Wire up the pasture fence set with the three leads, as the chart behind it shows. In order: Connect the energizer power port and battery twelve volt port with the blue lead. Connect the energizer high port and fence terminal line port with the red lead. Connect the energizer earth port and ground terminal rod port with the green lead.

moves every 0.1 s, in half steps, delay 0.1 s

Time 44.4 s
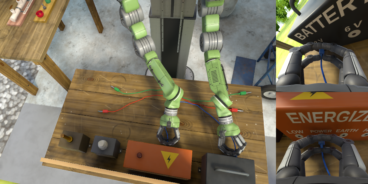C564 R505748296485556418402500517000t518495631i518505631m482506630r482492630e481712418 L579747282519545412421560514000t518504631i518495631m482491631r482509631e564707414

hold
R497498503
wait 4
Rt500516486i500474478m500478482r500523482 Lt500484486i500525479m500525479r500476480
Rt500503493i500490490m500492492r500509492 Lt500498495i500509491m500511490r500490491
Rt500488499i500511498m500511499r500491499 Lt500513500i500489498m500493497r500508498
Rt500482500i500520500m500518501r500484501 L497496503t500519501i500481501m500486500r500515500
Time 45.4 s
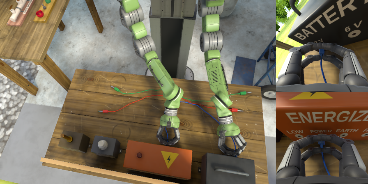C564 R505748296485556419402500517000t518494631i518504631m482506630r482492630e481712417 L579747282519544412421560514000t518505630i518495630m482491631r482509631e564707414

Rm500519501r500483501 L497496503i500482502m500483501r500517501
Rm500511502r500489502 Lm500489502r500510502
Rm500504500r500496500 Lt500502499m500496500
Lt500501500
Rm500499500r500501500
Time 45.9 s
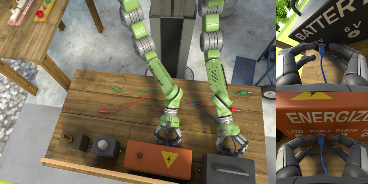C564 R504748296486556418401500517031t518476631i518523631m482525631r482475631e481712417 L579747283519545412421560514031t518524631i518477630m482476630r482524631e564707414

hold
R502490507 L499492507
R502478515 L499484516
R500466524 L499472528499498501500t500499499
R494454530500504500500 L496454537499494501500
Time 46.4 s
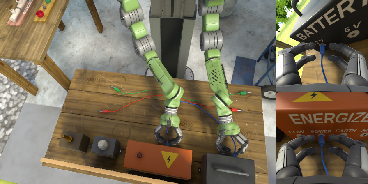C564 R505746297486556418401500517032t518476631i518524631m482524631r482476631e481712418 L579746284519545413421560514032t518524631i518476630m482476630r482524631e564707415

R483452533500510500500 L497456543499486504500
R466462537501518499500 L501470544496478510500
R451478536503524497500 L505486545494472513500
R438490536503530497500 L508494542494468513500
R431498535501534499500 L509498541495466514500
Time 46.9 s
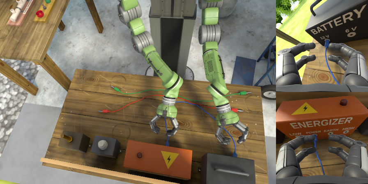C564 R498736306477557421404501529032t518476631i518524631m482524631r482476631e478712424 L580737295529544415416554500031t518524630i518476630m482476630r482524631e564707425

R429500533501534499500 L509498541495464514500
R428500535503534497500 L508498542494464513500
R427500536503534497500 L508498542494466513500
R428500538503534497500 L509498541495466514500
R430502536503536497500 L509498541495466514500
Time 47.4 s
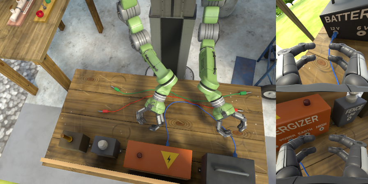C564 R479736316456559432417503556032t518476631i518524631m482524631r482476631e475712428 L583737306549545425414542470031t518524630i518476630m482476630r482524631e563709430

R431500532501536499500 L508498539495466514500
R432502530503534500500 L509502538495464514500
R434504532504534498500 L508502536495464514500
R439504531503534497500 L509502535495466514500
R442504528503534497500 L507502534494466513500
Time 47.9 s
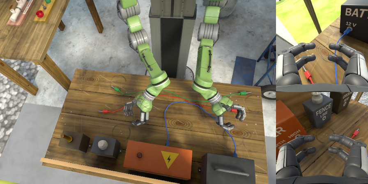C564 R460737325439562451439503579032t518476631i518524631m482524631r482476631e473712428 L586737317564549441424528441031t518524630i518476630m482476630r482524631e563708429

R442504528503534497500 L507504534494464513500
R442504528501534499500 L509504532495464514500
R442504528501534499500 L509504532495466514500
R442504528503534497500 L510504533495466514500
R442506528504532498500 L509502535494466516500
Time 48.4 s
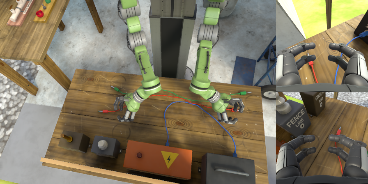C564 R444739333429565473466503594032t518476631i518524631m482524631r482476631e472710425 L589739326573556460444515418031t518524630i518476630m482476630r482524631e562708426

R443506527504532498500 L509502535494466516500
R443504527503534497500 L510502533495466514500
R443504527503532497500 L510504531495466514500
R449504524501528499500 L509502529496468513500
R460502520501524499500 L507502525496474510500
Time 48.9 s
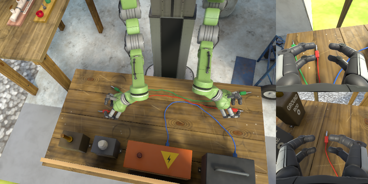C564 R428740341426567497497501600032t518476631i518524631m482524631r482476631e468708419 L591740336574565480471503404031t518524630i518476630m482476630r482524631e562706423

R472500516501516499500 L507500519498482509500
R483500509500508500500 L504500514499488504500
hold
hold
hold
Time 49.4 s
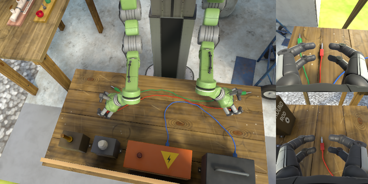C564 R421741344427568507510500600032t518476631i518524631m482524631r482476631e466707417 L592741340572569490487500401031t518524630i518476630m482476630r482524631e562705422

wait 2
R503498500 L501500501
hold
R501500501
R500500503
hold
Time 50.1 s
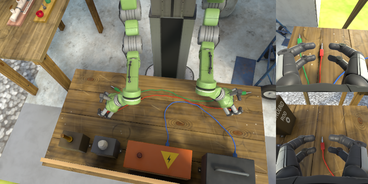C564 R421741344427568507510500600032t518476631i518524631m482524631r482476631e467707416 L593741340572569490486500401031t518524630i518476630m482476630r482524631e562705422

Lm500507503r500493503
hold
Lm500507503r500493503
Lm500504503r500496503
Lm500501503r500499503
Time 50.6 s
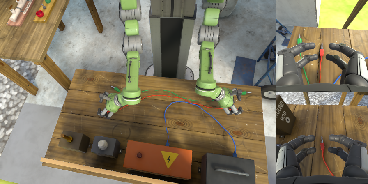C564 R421741344427568507510500600032t518476631i518524631m482524631r482476631e467707417 L593741340572569490486500401031t518523630i518476630m482483634r482518634e562705422

Lm500499504r500502504
Lm500498504r500503504
Lm500497504r500504504
Lm500496504r500504504
Lm500495504r500504504
Lm500495503r500505503
Lm500495503r500505503
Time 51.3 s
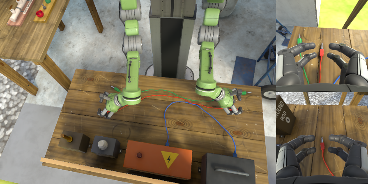C564 R421741344427568507510500600032t518476631i518524631m482524631r482476631e467707417 L593741340572569490486500401031t518523630i518476630m482477642r482524643e562705422

Lm500495503r500505503
Rm500493503r500507503 Lm500496503
hold
Rm500493503r500507503
Rm500497503r500504503
